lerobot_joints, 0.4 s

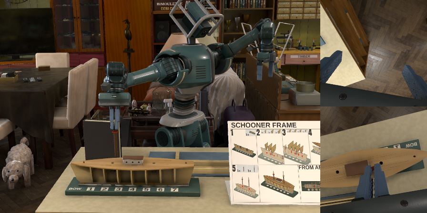R joints 121 106 -93 70 -113 91 13, 250 -784 245, 23 -29 -93, -79 -61 -1, 5. L joints 130 30 -109 103 -56 85 -114, 404 100 318, 0 0 -100, 0 100 0, 110. Torso joints 491. Base. Camera 1262 -1717 667, -63 74 -25, 76 65 -2
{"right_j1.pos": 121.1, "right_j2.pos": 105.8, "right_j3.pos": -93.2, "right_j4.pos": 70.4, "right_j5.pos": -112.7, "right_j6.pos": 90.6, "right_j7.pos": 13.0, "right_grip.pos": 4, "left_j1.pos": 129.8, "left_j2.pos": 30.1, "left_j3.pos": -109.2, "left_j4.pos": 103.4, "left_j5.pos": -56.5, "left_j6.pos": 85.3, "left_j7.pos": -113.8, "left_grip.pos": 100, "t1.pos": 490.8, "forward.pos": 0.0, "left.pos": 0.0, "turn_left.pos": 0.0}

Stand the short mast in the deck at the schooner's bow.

{"right_j1.pos": 121.4, "right_j2.pos": 106.6, "right_j3.pos": -95.3, "right_j4.pos": 68.5, "right_j5.pos": -112.4, "right_j6.pos": 87.8, "right_j7.pos": 11.1, "right_grip.pos": 0, "left_j1.pos": 129.8, "left_j2.pos": 30.1, "left_j3.pos": -109.3, "left_j4.pos": 103.5, "left_j5.pos": -56.5, "left_j6.pos": 85.3, "left_j7.pos": -113.8, "left_grip.pos": 100, "t1.pos": 490.9, "forward.pos": 0.1, "left.pos": 0.0, "turn_left.pos": 0.0}
